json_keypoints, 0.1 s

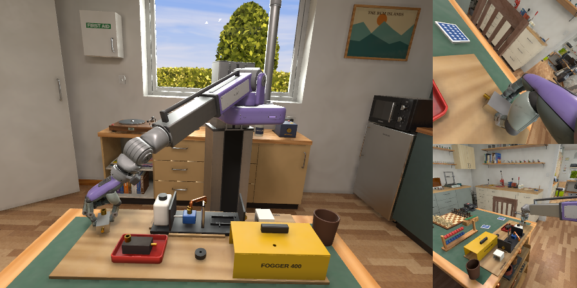R 516 -645 337, 0 0 -100, 9 -100 0, 28, tips 15 25 122, 23 68 123, 7 68 123, -8 30 73, -16 31 64. Base. Camera 1175 -510 758, -92 29 -28, 29 96 5
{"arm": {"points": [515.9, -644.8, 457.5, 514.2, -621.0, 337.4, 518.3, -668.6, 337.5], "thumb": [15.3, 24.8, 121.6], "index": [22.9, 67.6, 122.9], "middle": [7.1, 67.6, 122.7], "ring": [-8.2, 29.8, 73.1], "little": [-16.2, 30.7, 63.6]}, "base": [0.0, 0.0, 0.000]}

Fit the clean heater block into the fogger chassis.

{"arm": {"points": [516.9, -644.6, 465.3, 515.8, -628.1, 345.3, 518.6, -661.2, 345.4], "thumb": [19.3, 60.6, 105.1], "index": [20.6, 46.4, 116.8], "middle": [5.1, 47.6, 114.7], "ring": [-8.2, 28.8, 69.0], "little": [-16.2, 29.7, 59.6]}, "base": [-0.1, 0.0, 0.000]}
